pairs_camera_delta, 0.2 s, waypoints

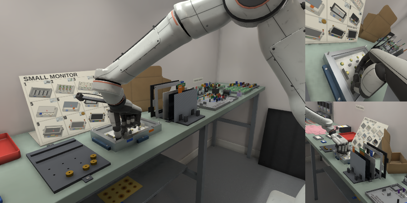R -125 151 750, 1 96 28, 21 -28 94, 0, tips 24 53 154, 26 80 156, 9 64 90, -14 61 79, -32 59 72. Base. Camera 339, -2 -97 -25

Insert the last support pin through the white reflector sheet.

position x=+2 y=+13 z=+3 rotation rx=+0.0 ry=+0.3 rz=-0.7 thumb thumb_x=+6 thumb_y=+32 thumb_z=-20 index index_x=+7 index_y=-30 index_z=-21 middle middle_x=+0 middle_y=+0 middle_z=-1 ring ring_x=+0 ring_y=+0 ring_z=-1 little little_x=+1 little_y=+0 little_z=+0 | base forward=+0 left=+0 turn_left=+0.0
